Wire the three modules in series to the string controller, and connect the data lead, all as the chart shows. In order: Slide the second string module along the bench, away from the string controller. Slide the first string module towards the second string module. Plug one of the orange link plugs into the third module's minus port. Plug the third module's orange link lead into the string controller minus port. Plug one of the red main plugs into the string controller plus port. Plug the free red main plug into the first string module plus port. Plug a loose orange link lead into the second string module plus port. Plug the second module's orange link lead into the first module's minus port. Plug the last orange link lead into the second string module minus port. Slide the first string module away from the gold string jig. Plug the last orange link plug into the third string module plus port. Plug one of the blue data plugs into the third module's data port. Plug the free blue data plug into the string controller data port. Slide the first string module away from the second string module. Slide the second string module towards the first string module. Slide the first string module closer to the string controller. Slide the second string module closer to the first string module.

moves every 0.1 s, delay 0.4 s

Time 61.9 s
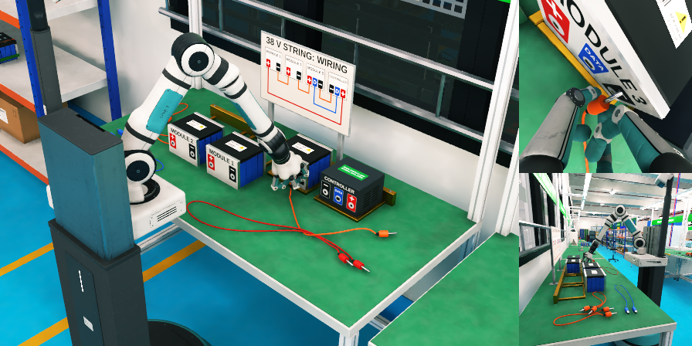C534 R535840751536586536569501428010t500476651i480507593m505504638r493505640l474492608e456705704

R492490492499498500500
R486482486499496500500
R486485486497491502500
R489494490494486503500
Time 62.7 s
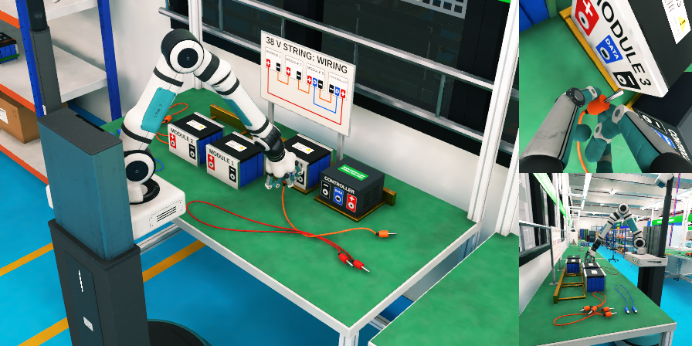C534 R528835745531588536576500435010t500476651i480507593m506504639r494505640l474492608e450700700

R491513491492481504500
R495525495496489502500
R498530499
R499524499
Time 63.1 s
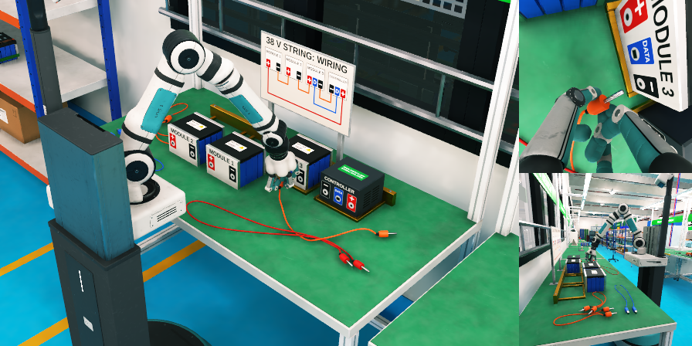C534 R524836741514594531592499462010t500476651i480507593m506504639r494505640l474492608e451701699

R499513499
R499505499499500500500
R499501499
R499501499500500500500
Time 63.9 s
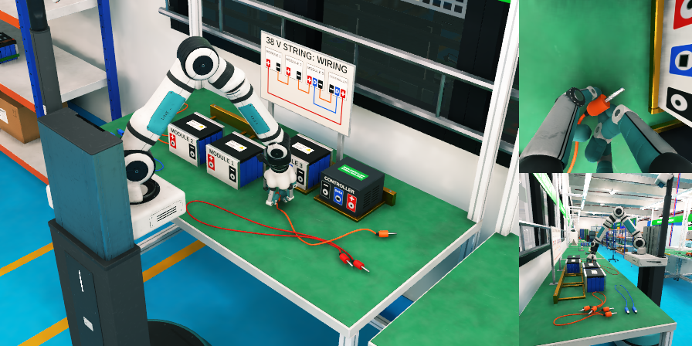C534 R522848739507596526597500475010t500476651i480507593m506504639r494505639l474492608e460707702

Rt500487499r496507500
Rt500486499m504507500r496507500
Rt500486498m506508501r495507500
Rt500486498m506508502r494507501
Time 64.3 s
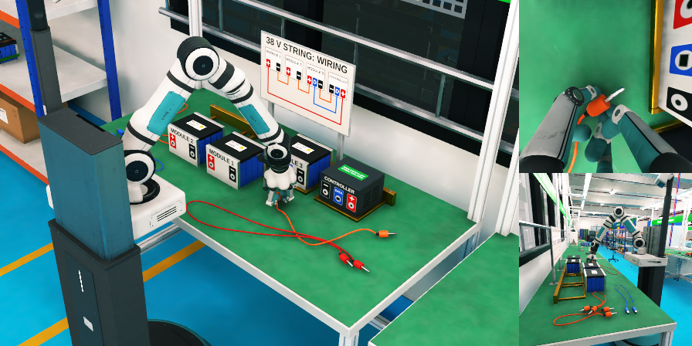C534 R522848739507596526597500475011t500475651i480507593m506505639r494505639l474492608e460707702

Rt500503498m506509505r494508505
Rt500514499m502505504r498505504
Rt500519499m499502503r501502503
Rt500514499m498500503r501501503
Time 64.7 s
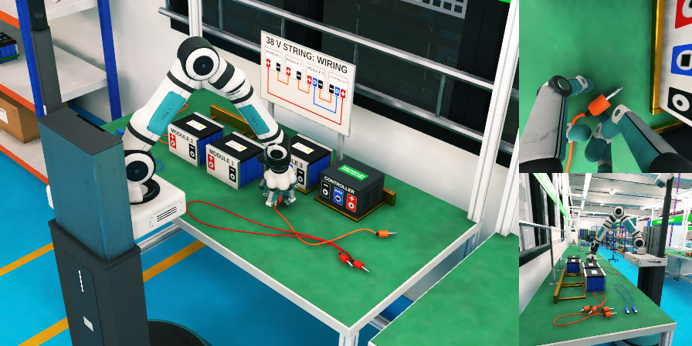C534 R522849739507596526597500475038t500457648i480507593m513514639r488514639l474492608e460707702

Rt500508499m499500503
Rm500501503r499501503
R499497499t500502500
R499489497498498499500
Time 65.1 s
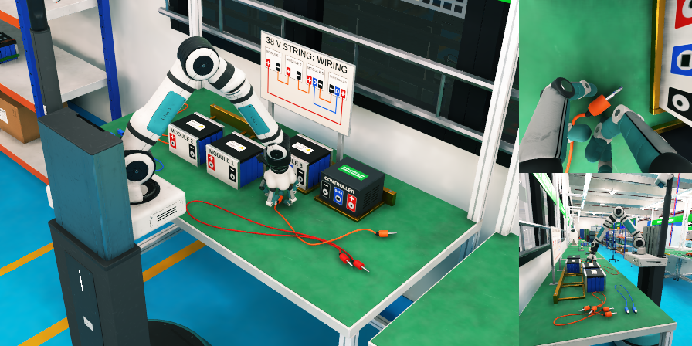C534 R522849739507596526597500475039t500469646i480507593m516520643r485520643l474492608e460707702

R499480495496496498500t500501500r500500501
R500477495496495497500
R500480496497495498500
R500488497498497499500
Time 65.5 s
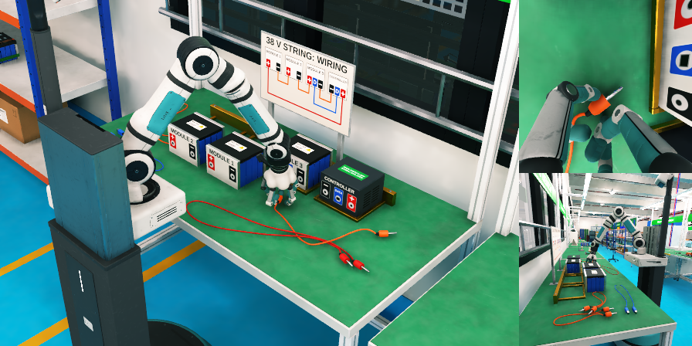C534 R521848739507596526597500476036t500474646i480507593m515521646r484521646l474492608e460707702

Rt500499501
R499499499t500498501
hold
R498500499500501500500
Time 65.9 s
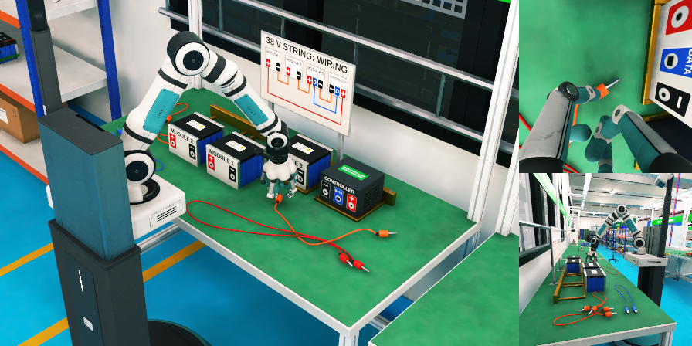C534 R522839737509597521598495483036t500475646i480507593m515521647r484521647l474492608e454702700

R494503499500505500500
R490506499500508500500
R491511500500507500500
R496516502501504500500
R500518503
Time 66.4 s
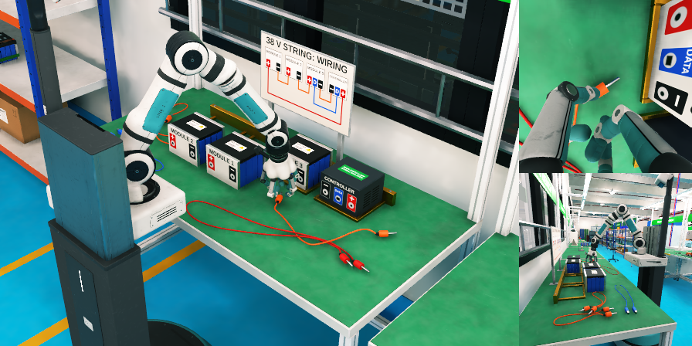C534 R521839737509597521598495482037t500474647i480507593m515521647r484521647l474492608e453702700

R502516502
R500509501
hold
hold
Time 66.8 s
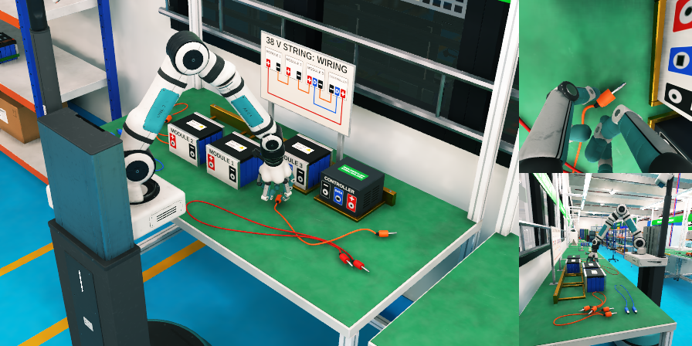C534 R518844738510597520596495473037t500473647i480507593m515521647r484521647l474492608e454703701

hold
Rt500510500m496494500r505494500
Rt500516498m493490497r501500500
Rt500517496m492489495r505494500
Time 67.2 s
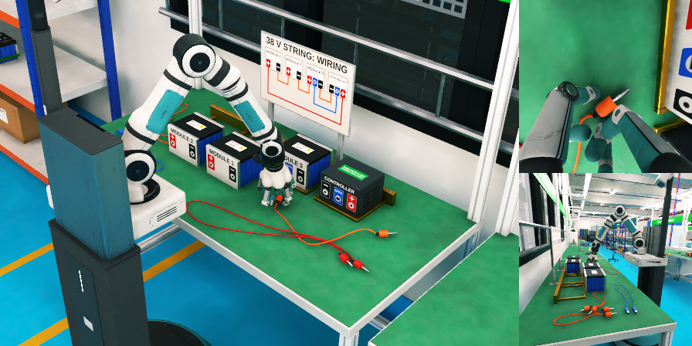C534 R519849738511597521596495473037t500473647i480507593m515521647r484521647l474492608e457705703

Rt500520492m492488494r509488493
Rt500521490m491487491r508488494
R500499499r509486491
Rt500522487m492486491r508486492
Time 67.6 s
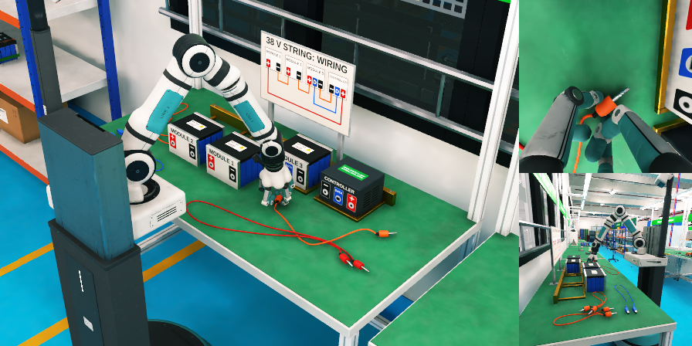C534 R519849738511597521596495473024t500484646i480507593m512516646r487519647l474492608e457705703

Rt500527480
Rt500529476
Rt500529475
hold
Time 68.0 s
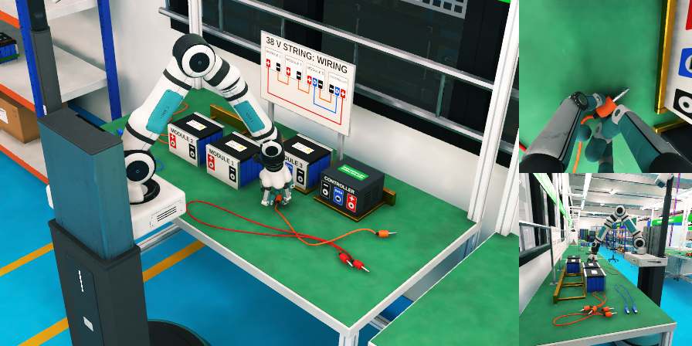C534 R519849738511597521596495473020t500487648i480507593m510517646r489517647l474492608e457705703

hold
hold
R500488499
R500476500500502500500
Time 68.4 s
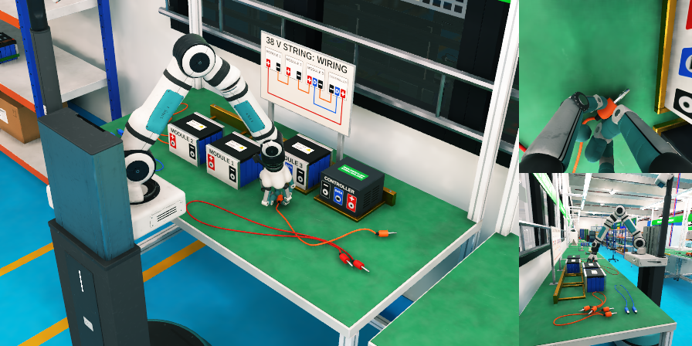C534 R519849738511597521596495473021t500491645i480507593m511519646r489520648l474492608e457705703

R501471502501510500500
R502474504503520501500
R503481506505526501500
R504489507505527501500
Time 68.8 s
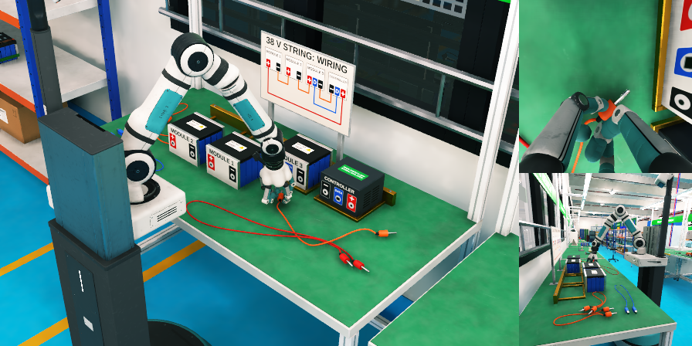C534 R519845738511597521596495472022t500494642i480507593m510522647r488523649l474492608e456704702

R508498511504525501500
R512505515503521501500
R513510515502512501500
R511511512501504500500
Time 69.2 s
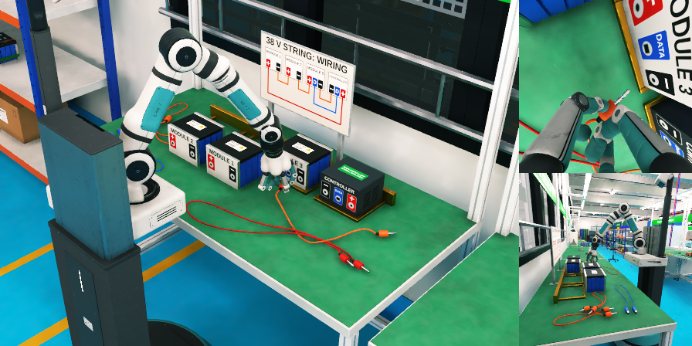C534 R520836741516596521583498444022t500494642i480507593m510522647r488523649l474492608e448700700

R506507506
hold
hold
R500499499
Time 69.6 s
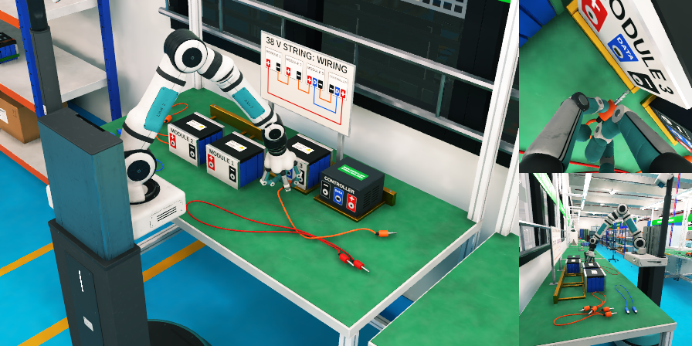C534 R526839747520596520567502426022t500494642i480507593m510522647r488523649l474492608e451702704

hold
R501500501
R502500503501501500500
R503499504
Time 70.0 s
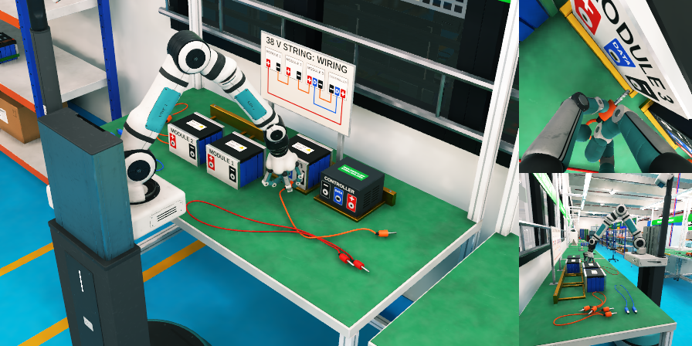C534 R527840748520596520567502426022t500495642i480507593m510522647r488523649l474492608e453704705

R503499503501501499500
R503499503
R503500504501501500500
R503500504
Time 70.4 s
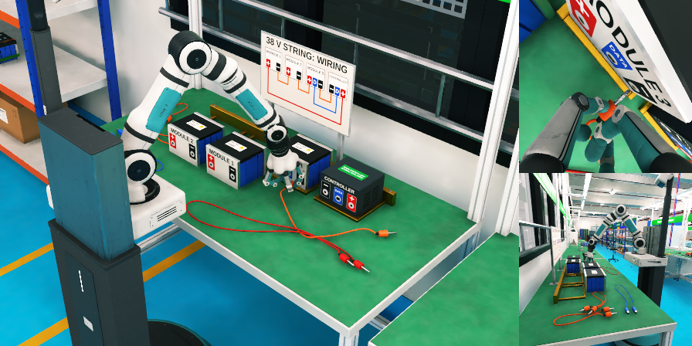C534 R527840749520596521566502425022t500495642i480507593m510522647r488523649l474492608e454704706

R502499502
hold
hold
R501499500
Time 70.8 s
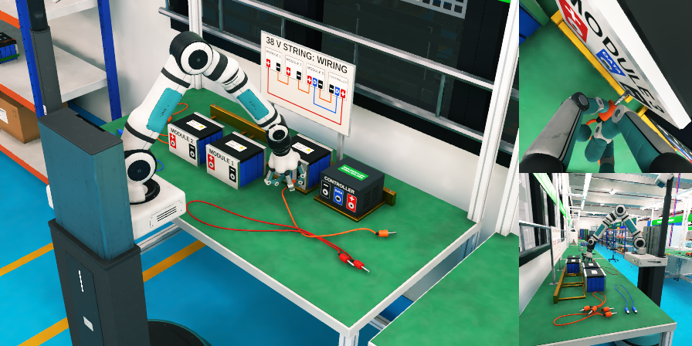C534 R529841751521595521565503424022t500495641i480507593m510523647r488524649l474492608e455705706

R499499498
R496499495
R496499495
hold
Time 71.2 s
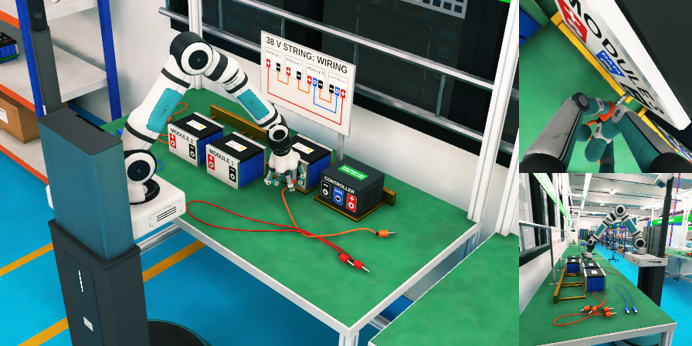C534 R529841751521595521565503424022t500496640i480507593m510524648r487524649l474492608e455705707

hold
hold
R500499500
R501499502
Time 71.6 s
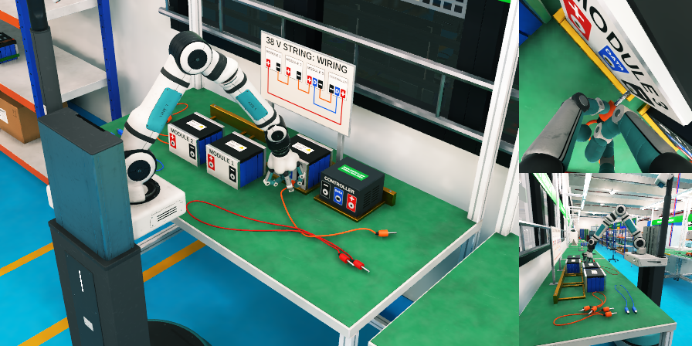C534 R528841750521595522565503424022t500496640i480507593m510524648r488524649l474492608e454704706

R502499504
R503499504
R503499504501500499500
R503499503
R500499499500500500500
hold
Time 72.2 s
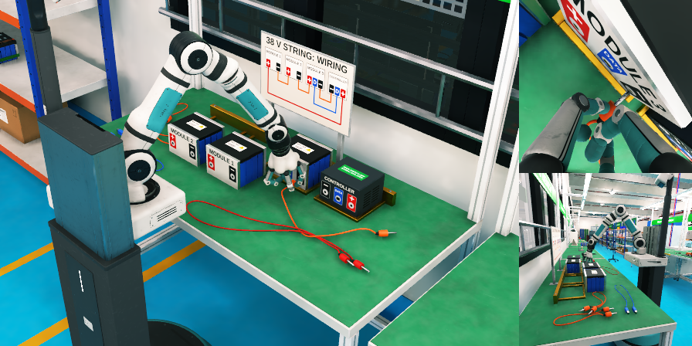C534 R528841751521595521565503424022t500496640i480507593m510524648r488524649l474492608e455705706

hold
R500499499
hold
hold
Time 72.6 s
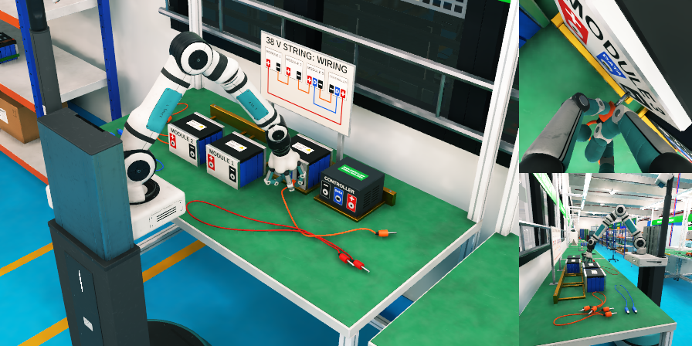C534 R529841751521595522565503424022t500497640i480507593m509524648r487525649l474492608e455705707

R498499497
R496499495500500499500
hold
hold
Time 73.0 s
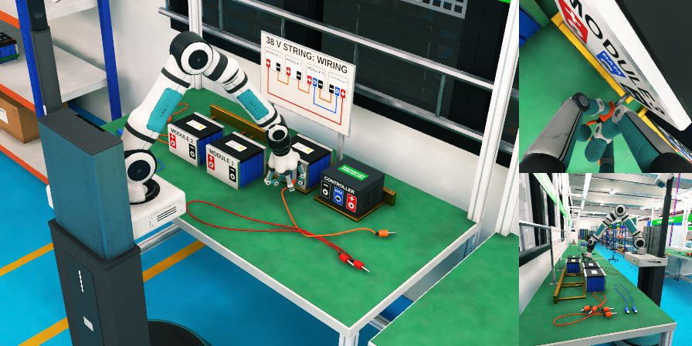C534 R529841751521595522565503424022t500497640i480507593m509525648r487525649l474492608e455705707

hold
hold
R501499501500500501500
R502499503499501502500
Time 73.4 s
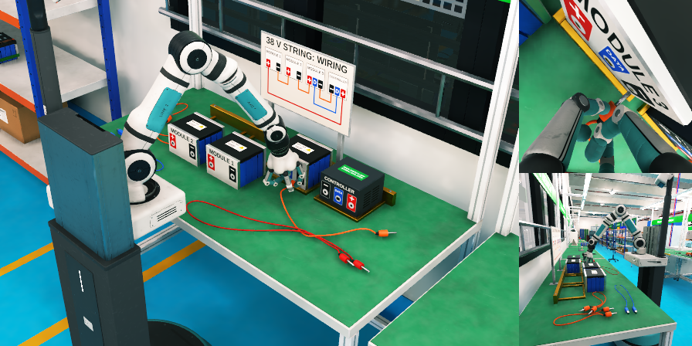C534 R528841750522595522565502424022t500497640i480507593m509525648r487525649l474492608e454704706

R503499504498501502500
R504499504498501502500
R504498504498501502500
R499499498501500499500
R496499496
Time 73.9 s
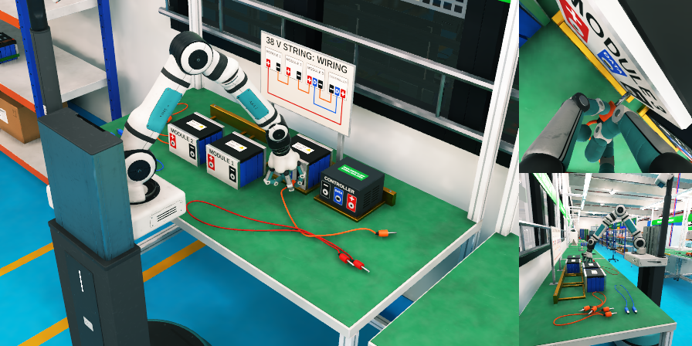C534 R528841750520596521565503424022t500497640i480507593m509525648r487525649l474492608e455705707

hold
hold
hold
hold
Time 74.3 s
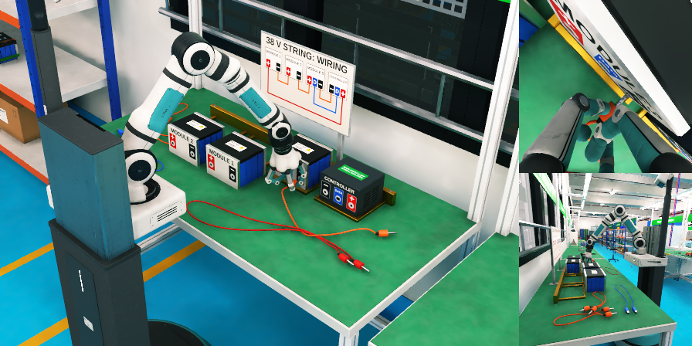C534 R529841751519596519564503423022t500497639i480507593m509525648r487525649l474492608e456706707

hold
hold
hold
R498499497499500501500
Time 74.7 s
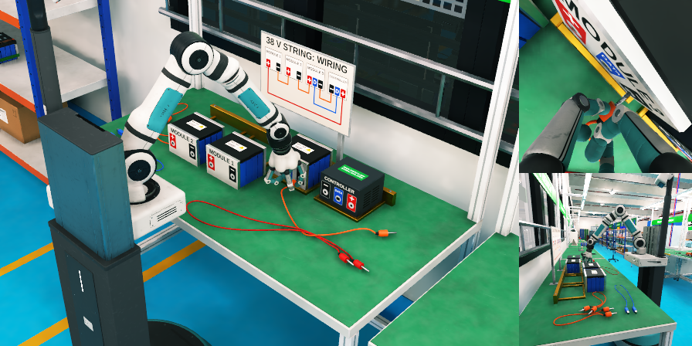C534 R529841751520596520564503423022t500497639i480507593m509525648r487525649l474492608e455705707

R496499495498500502500
hold
hold
hold
hold
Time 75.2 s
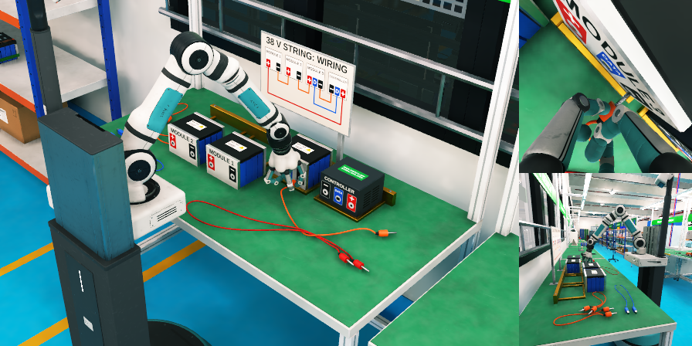C534 R529841751519596519564503423022t500497639i480507593m509525648r487525649l474492608e455705707

R500499501
R501499503
R503500503
R503499503
R503499503
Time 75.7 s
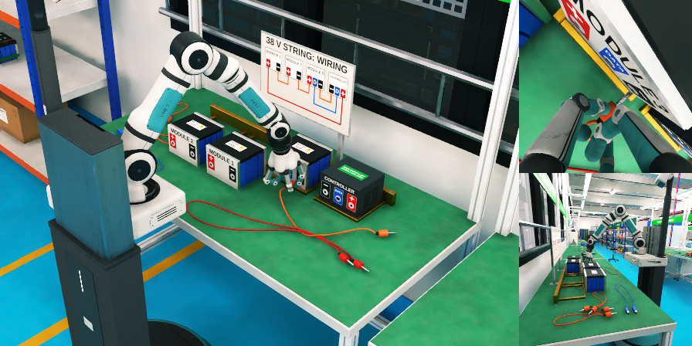C534 R528841750518597518564502423022t500497639i480507593m509525648r487525649l474492608e455705707

R503499503
hold
hold
hold
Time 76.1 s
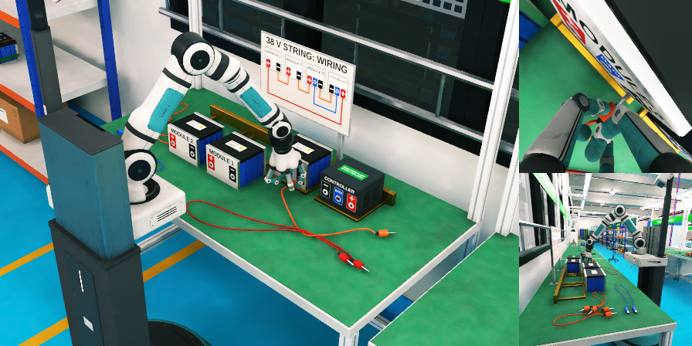C534 R529841751518597518564502423022t500498639i480507593m509525648r486524650l474492608e456706708

hold
R501498501
R503498503501500499500
R503499504502500498500
R503499504502500498500
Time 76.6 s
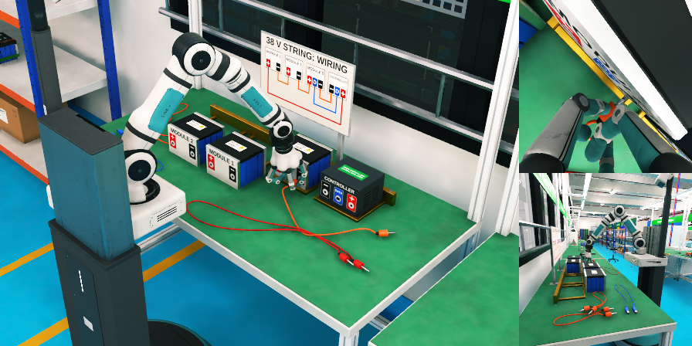C534 R530841752518597518564502423022t500498639i480507593m509525648r486524650l474492608e456706708

R504499504502500498500
R505499505502499498500
hold
R503498502501500499500
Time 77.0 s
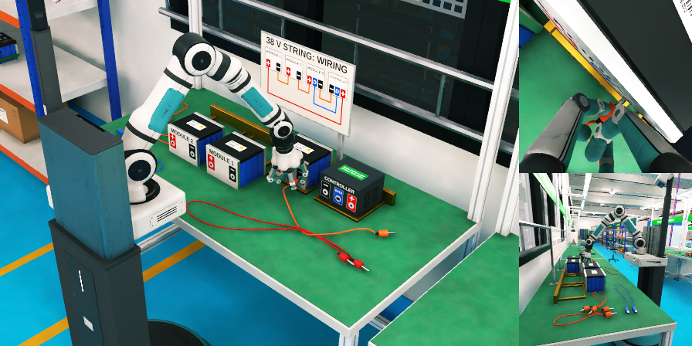C534 R531841753519596519564503423022t500498639i480507593m508526648r486524650l474492608e457706708

Rt500515493i501500501
R502498502t500513496i502500502
Rt500512497i502500503
Rt500515493i503500504
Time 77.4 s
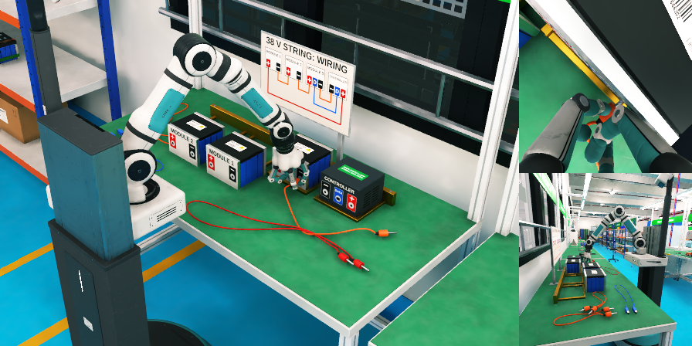C534 R532841754520596521564503423022t500498639i479507592m508526648r485525650l474492608e457707709

Rt500517490r510478489
Ri502499503m494478489
Rt500505498i499500499m502488495r503488494
Rt500484504m507496499r496499498
